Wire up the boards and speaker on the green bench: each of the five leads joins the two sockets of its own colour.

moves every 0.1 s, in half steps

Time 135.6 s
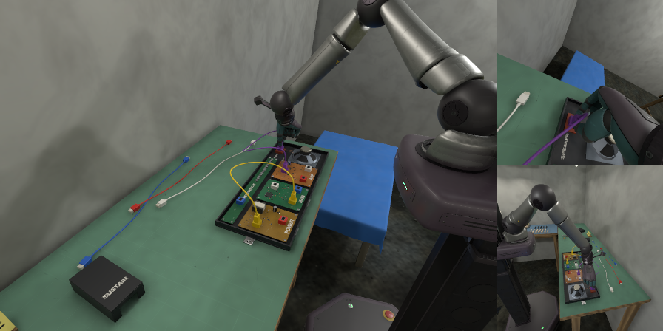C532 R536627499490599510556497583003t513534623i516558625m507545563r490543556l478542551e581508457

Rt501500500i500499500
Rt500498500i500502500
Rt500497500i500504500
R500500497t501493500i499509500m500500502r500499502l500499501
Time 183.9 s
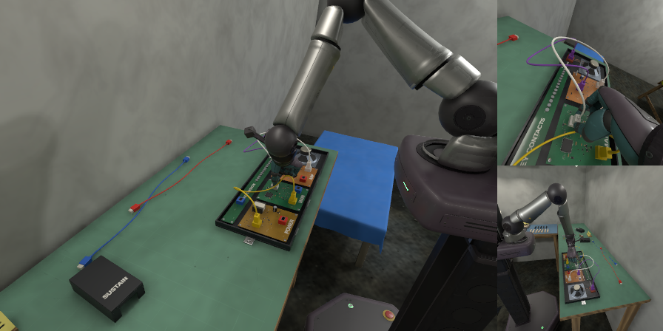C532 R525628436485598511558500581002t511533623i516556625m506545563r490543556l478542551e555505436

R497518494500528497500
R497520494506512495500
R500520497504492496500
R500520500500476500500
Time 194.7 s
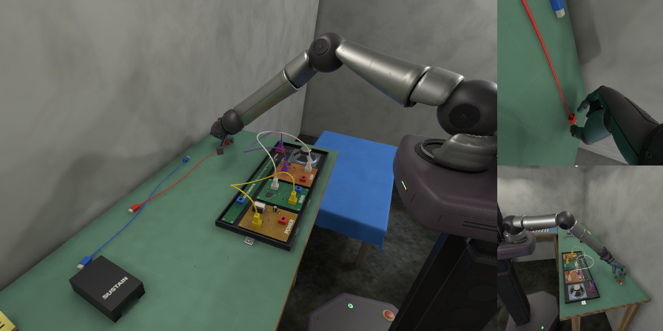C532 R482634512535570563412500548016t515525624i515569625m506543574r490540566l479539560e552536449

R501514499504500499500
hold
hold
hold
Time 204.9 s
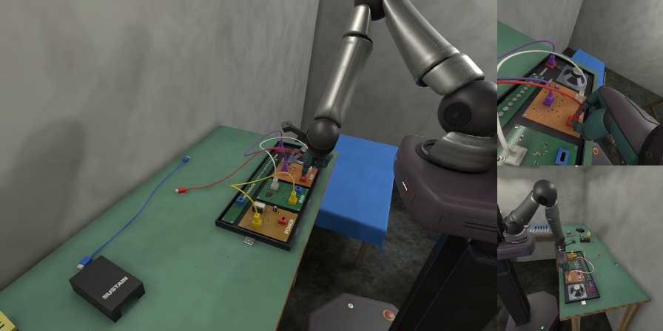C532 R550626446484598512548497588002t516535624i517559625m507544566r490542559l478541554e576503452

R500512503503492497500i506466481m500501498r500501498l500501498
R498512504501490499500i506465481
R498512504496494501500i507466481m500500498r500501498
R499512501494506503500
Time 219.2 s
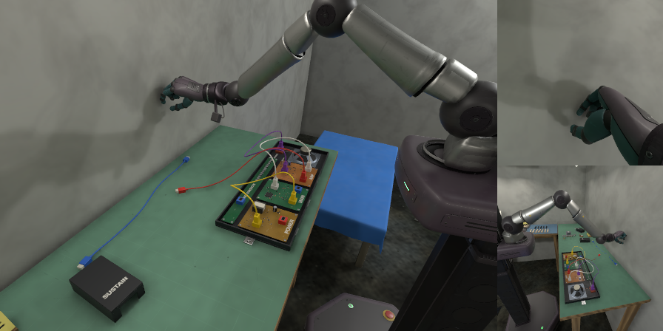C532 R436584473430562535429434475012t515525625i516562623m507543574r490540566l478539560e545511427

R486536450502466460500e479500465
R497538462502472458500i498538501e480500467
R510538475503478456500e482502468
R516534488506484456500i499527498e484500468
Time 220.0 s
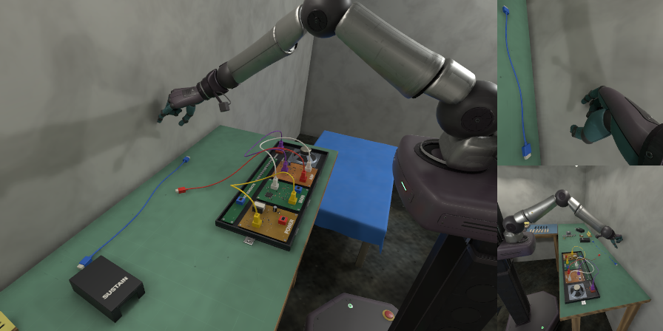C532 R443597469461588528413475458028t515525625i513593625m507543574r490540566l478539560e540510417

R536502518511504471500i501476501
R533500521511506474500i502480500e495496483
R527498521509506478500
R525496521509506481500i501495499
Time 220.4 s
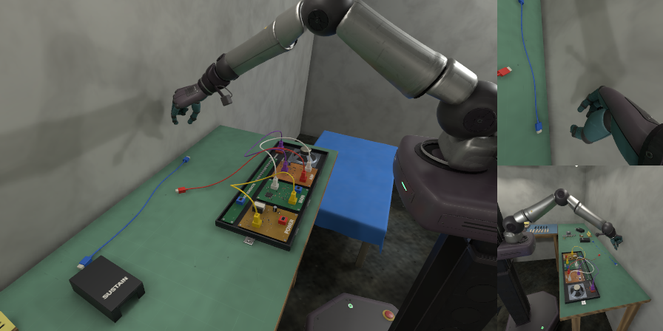C532 R449597473476591535409491460016t515525625i515570626m507543574r490540566l478539560e539508413

R520496519508506485500
R516496515506504489500e496502493
R512496510506504492500e499500499
R510496507
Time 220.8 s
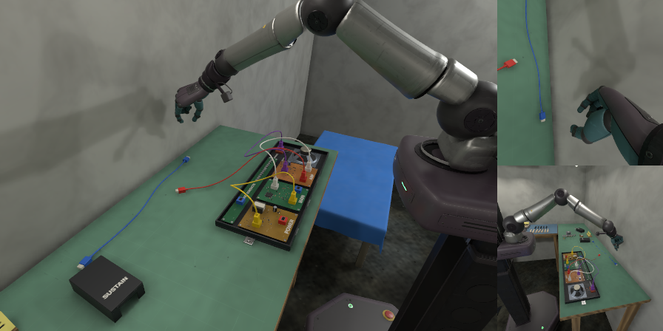C532 R452597475483591539407499462015t515525625i515568625m507543574r490540566l478539560e539508412

hold
hold
hold
R499516501
R494536505
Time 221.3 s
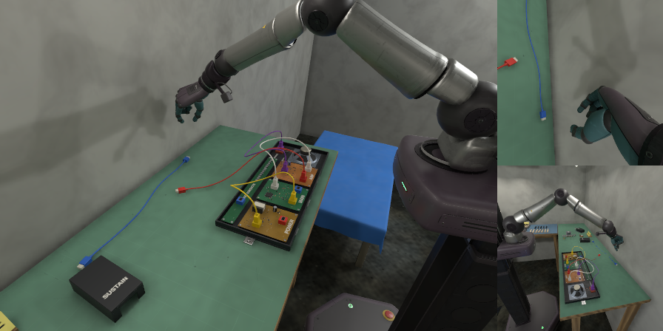C532 R452598476484591539407500463015t515525625i515568625m507543574r490540566l478539560e539508412

R486572508
R480596511500498500500
R481610509
R487606507
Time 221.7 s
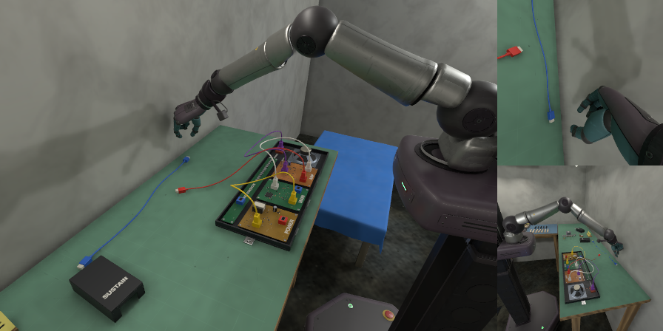C532 R449614477484591539408500462015t515525625i515568625m507543574r490540566l478539560e535519416

R496582504
R500556500
hold
R501510499
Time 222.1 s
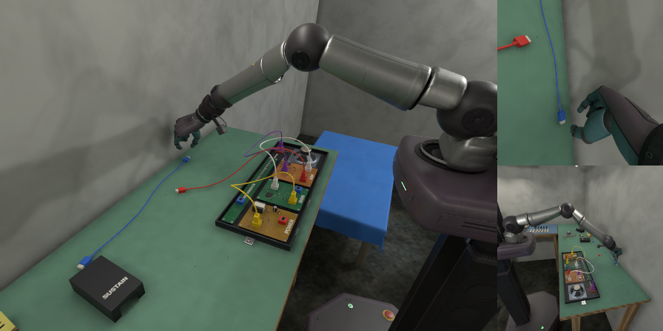C532 R448624478484591539408500462015t515525625i515568625m507543574r490540566l478539560e533528419

hold
hold
hold
R501502501510500505500
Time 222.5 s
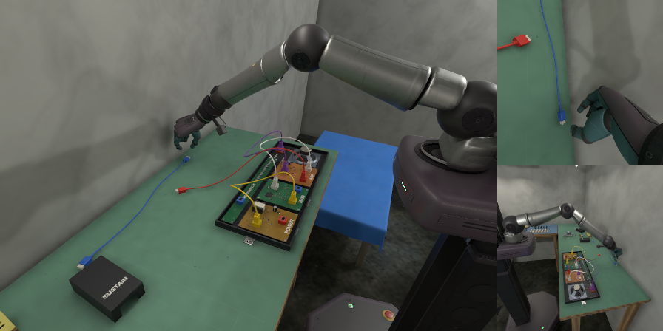C532 R448624478484591539408500462015t515525625i515568625m507543574r490540566l478539560e533528419

R501504504522500509500
R501508504531502513500
R503508506533502513500e507486507
R504512504533502513500e499496496
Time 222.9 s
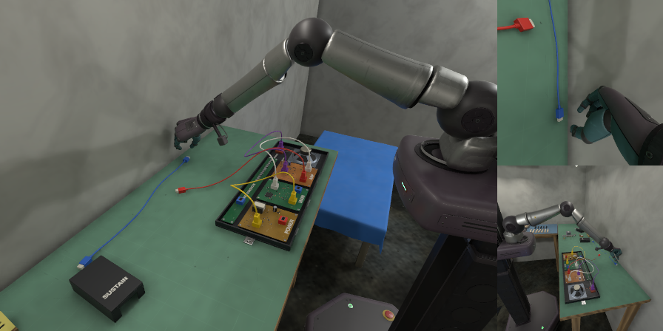C532 R447625479478581554407500463015t515525625i515568625m507543574r490540566l478539560e534525419

R505516506532500511500e485514475
R504526504529500511500e473534456
R503534506525500510500e471550451
R501540504e476554462
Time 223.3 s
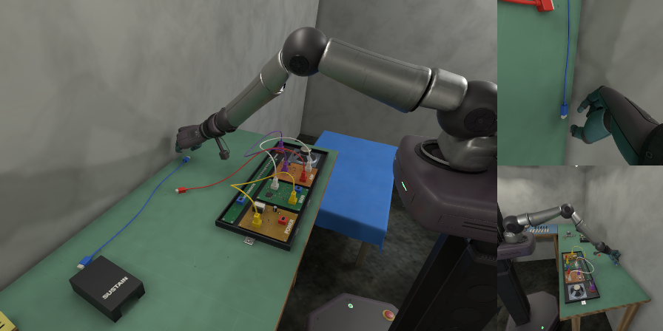C532 R447630480473570566407500462015t515525625i515568625m507543574r490540566l478539560e531529414

R503542503e484550477
R506536500e491538490
R510526496e495524494
R520512492e496506490
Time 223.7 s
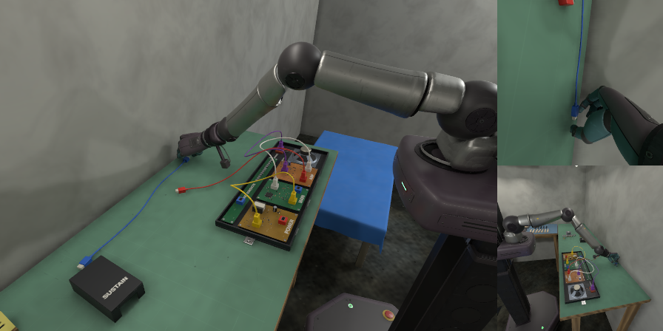C532 R448635481473569568407500462015t515525625i515568625m507543574r490540566l478539560e529536411

R529504487e498490483
R532494484e497484481
R532488487500502500500e498480483
R522476491499504501500e502472487
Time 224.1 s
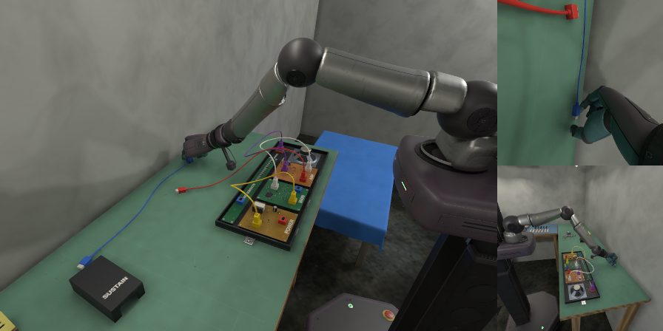C532 R453635478473569568407500463015t515525625i515568625m507543574r490540566l478539560e528534408

R510468493494510500500
R500468492483528499500
R495474488475544499500
R493480487468556497500
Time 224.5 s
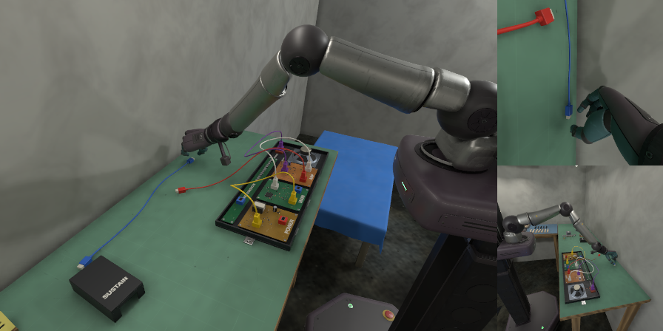C532 R454631477485575564402497480015t515525625i515568625m507543574r490540566l478539560e529527406

R494484484465560497500
R493482487463562499500
R496486487466560499500
R496488490472552499500
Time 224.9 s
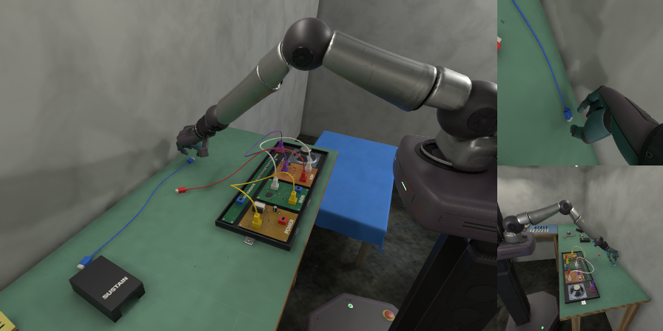C532 R453629474507587548401498517015t515525625i515568625m507543574r490540566l478539560e530524406

R498490491477538499500
R499494496486522499500
R501496499494510500500
hold
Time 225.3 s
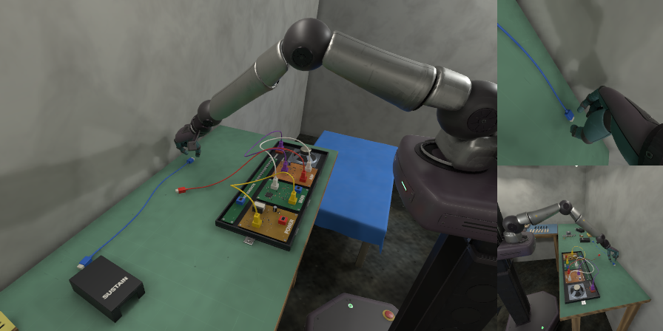C532 R453628473513591540405500530015t515525625i515568625m507543574r490540566l478539560e530524407

hold
hold
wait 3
R503498503
hold
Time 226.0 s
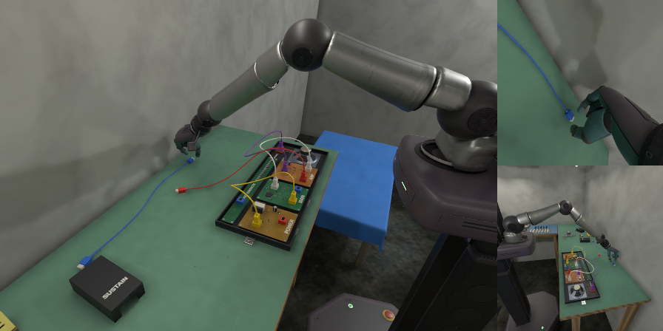C532 R453628473513591540405500530015t515525625i515568625m507543574r490540566l478539560e530525406

hold
hold
R503500500501500499500
R499504499510504496500
R494510500520510492500
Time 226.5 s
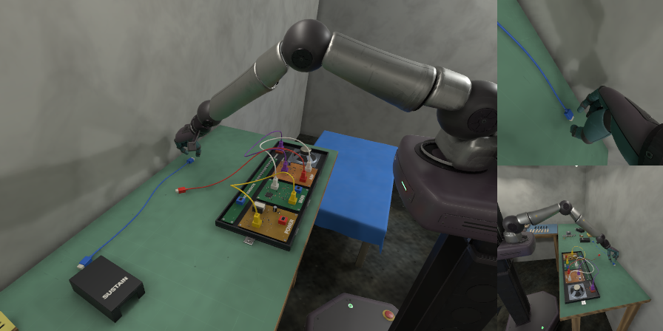C532 R453628473513590540405501530015t515525625i515568625m507543574r490540566l478539560e530525405

R485516498536518486500
R479520498547522481500
R478526493549522482500
R482530492539516486500
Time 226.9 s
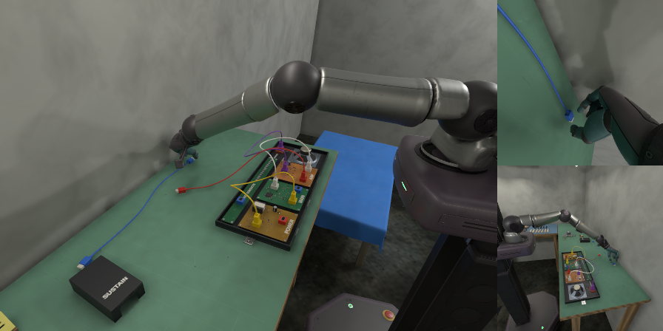C532 R451631474526579556408502540015t515525625i515568625m507543574r490540566l478539560e524545390

R490530495526510493500
R499526499
R503516500
hold
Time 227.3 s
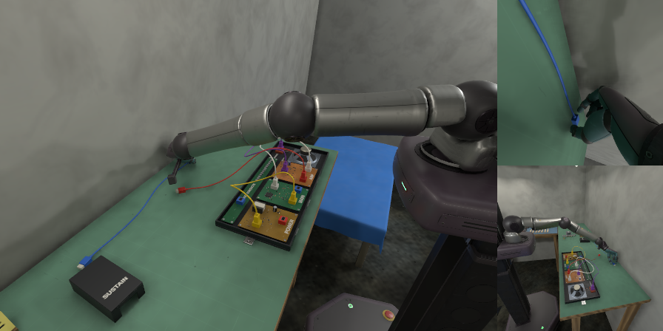C532 R449636473533568565411500546015t515525625i515568625m507543574r490540566l478539560e525556388

hold
hold
Rt501506500i500496500
hold
Rt500506500i500496500
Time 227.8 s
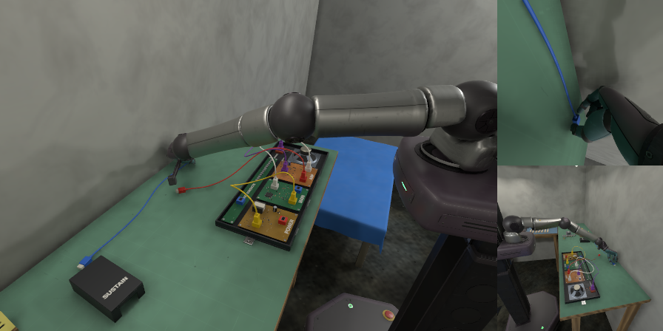C532 R449636473533568565411500546010t515529625i515566625m507543574r490540566l478539560e525557388

Rt500506499i500496500
Rt500506499i500496500
Rt500505500i500495500
Rt500501499i500497499
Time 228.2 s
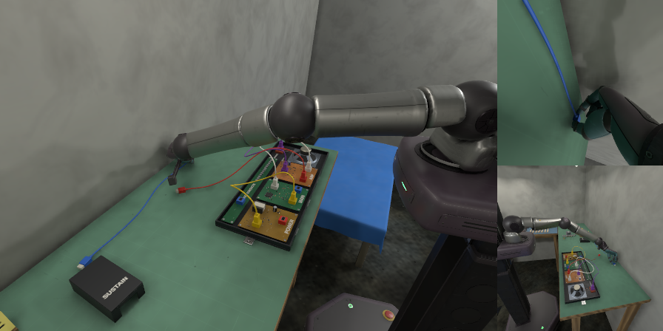C532 R449636473533568565411500546004t515534625i515562626m507543574r490540566l478539560e525557388

Rt501507497i502491497m500500499r500500498l501500499
Rt501514495i502486495m500500497r500500497l501500497
Rt502517494i503485494r500500497
Ri502485495m500500497r500500497l501500497
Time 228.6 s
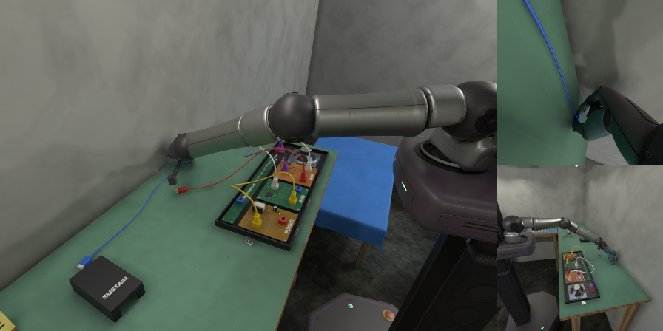C532 R449636474533568565411500546002t515535624i516560625m507544571r490540563l479539557e525557388

R501490501m500500497r500500497
R501478501m500500497r500500497l500500498
R503456500m500500497r500500497l500500498
R503444500
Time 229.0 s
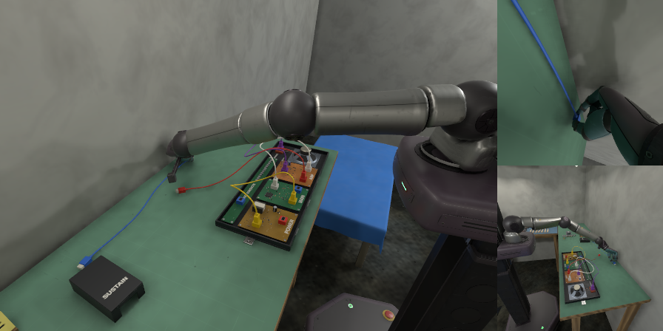C532 R449633474533568565411500546002t515535624i515561625m507544568r490540560l479539554e524554388

R503454500m500500497r500501497l500501498
hold
Rm500500497l500501498
hold
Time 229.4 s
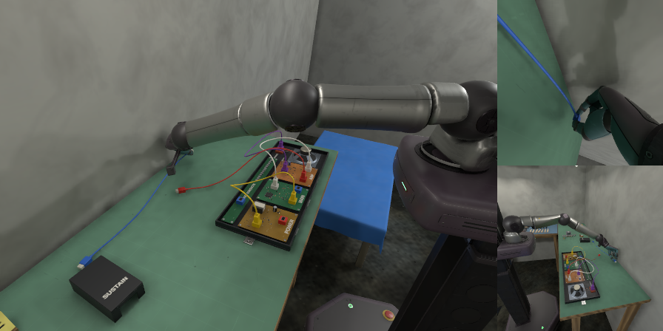C532 R449628474533568565411500546002t515535624i515561625m507544565r490541557l479540552e524549387

Rm500501498r499501499l500501499
hold
R509490498497502500500t501513496i502487495r499502499
R517478495493508504500t501511497i502489496
R536454489485518511500t501510497i502490497
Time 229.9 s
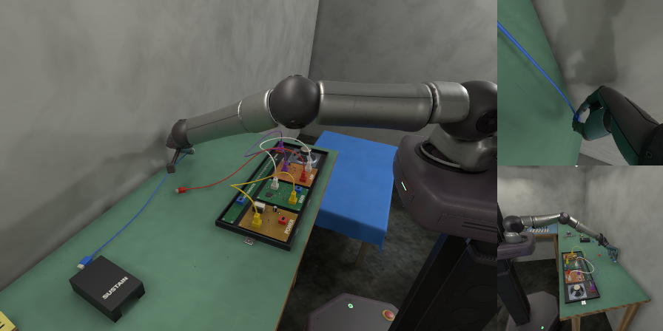C532 R451626473534570562412500548003t515535624i516561625m507545563r490543556l478541551e524547386

R559426481477528519500t501509497i501491497
R579410471469538526500i501492498
R595406464466544534500t501508498
R601412462466548540500i501492498
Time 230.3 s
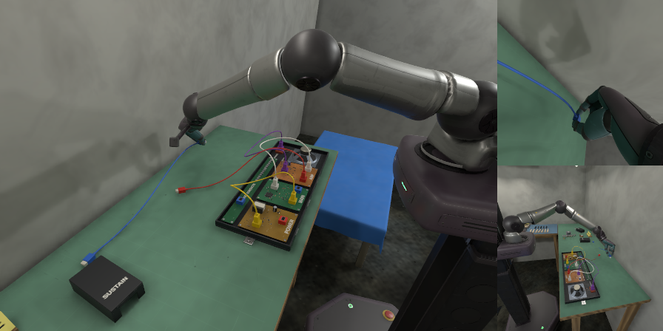C532 R464611467532585541425496566003t515535624i516561625m507545563r490543556l478541551e527526380

R602420463469550543500
R601426464470550544500
R602428466470550544500
R603430465471550546500i501493498
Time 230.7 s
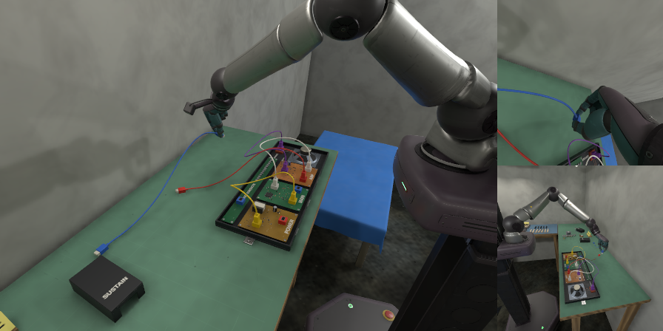C532 R480599460516597517450493586003t515535624i515561625m507545563r490543556l478541551e537504374

R603432465471550546500
R608444460475550547500
R615462457482550549500
R620484450491550552500
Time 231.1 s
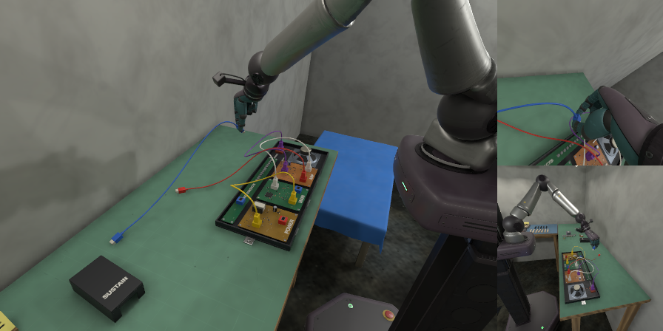C532 R498590452489599503479495598003t515535624i515561625m507545563r490543556l478541551e551488368

R624500446499550552500
R625510444503550554500
R627514446505548553500
R627514446505548553500
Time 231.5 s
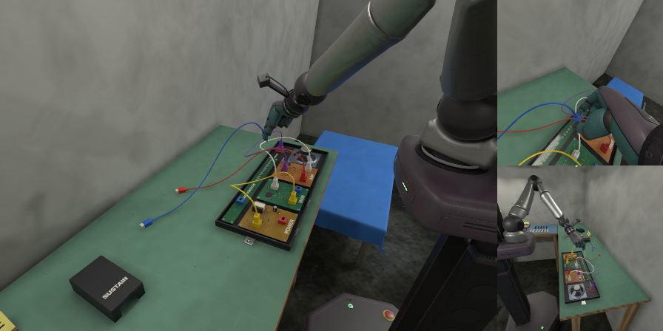C532 R518592442460591512511492599003t515535624i515561625m507545563r490543556l478541551e560488350

R627514446506550551500
R617522450507546548500
R601536456507540543500
R576560471504530531500
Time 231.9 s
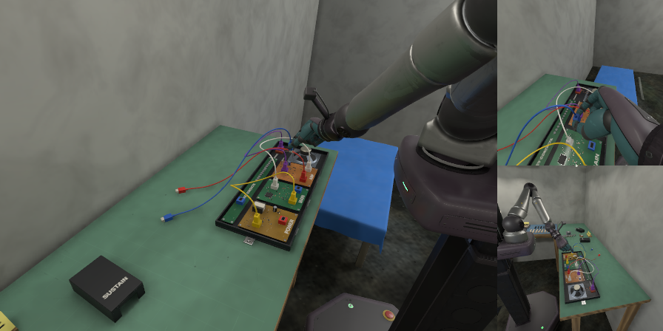C532 R536596434441576528538495592003t515535624i515561625m507545563r490543556l478541551e566498331

R546588485503518519500e447596472
R523610495e422604498
R508618500e419612509
R506606500497500500500e436600510
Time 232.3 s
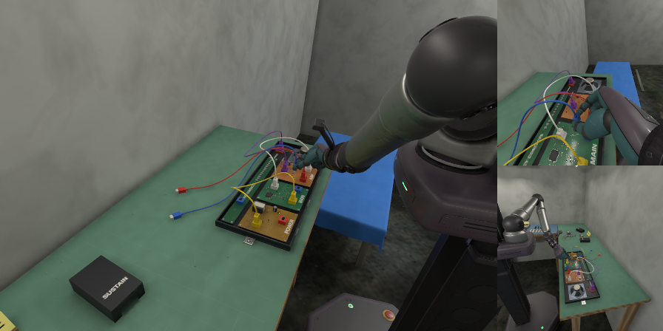C532 R540614433439572533544496590003t515535624i515561625m507545563r490543556l478541551e555516328

R504578502e457572507
R504548502e477544505
R503522500e490520504
Re497506503
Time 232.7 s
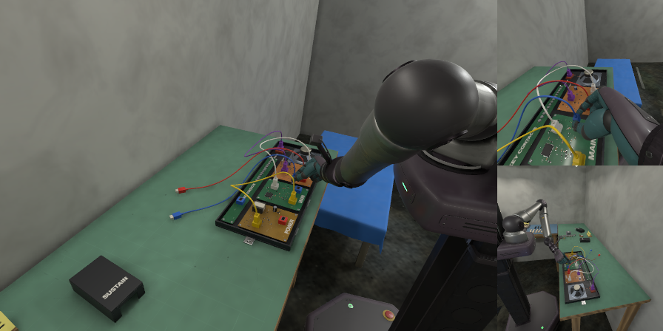C532 R540622432439572532544497590003t515535624i515561625m507545563r490543556l478541551e549527329

hold
hold
hold
hold
hold
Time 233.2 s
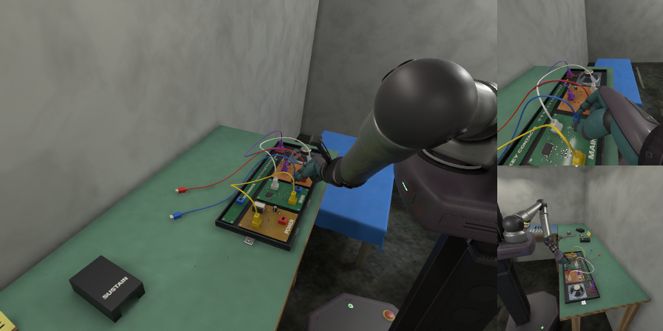C532 R540622432439572532544497590003t515535624i515561625m507545563r490543556l478541551e549527329

R503514503500500503500t501506498
R503526503499498501500i501494498
R503524503491500484500t501505498m500500501r500500501
R500510503483500464500l500500501
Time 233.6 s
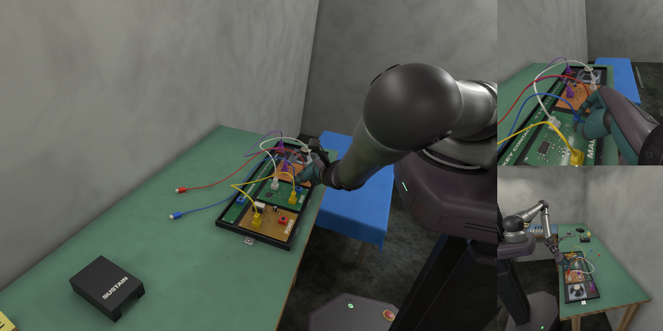C532 R540626432442576530543498590004t515534624i516561625m507545563r490543556l478541551e547528331

R497498503477502448500i501495499m500500502
R497494503474502442500r500500501l501500501
R497492503474504442500t500505499
R497494503474504442500
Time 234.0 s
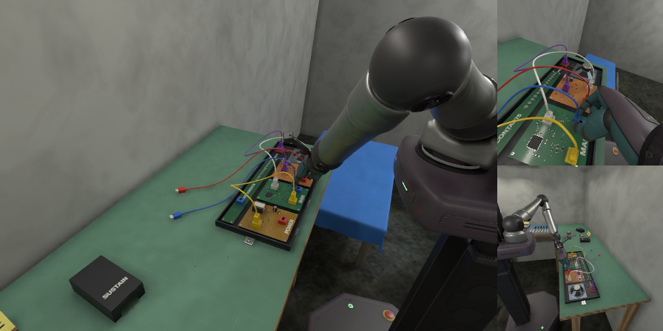C532 R540626432471594518544497590004t515534624i516561625m507545565r490543558l479541552e547517335

R496494504474504442500
R494494505474502445500
R496490504483502464500
R503486503492502486500
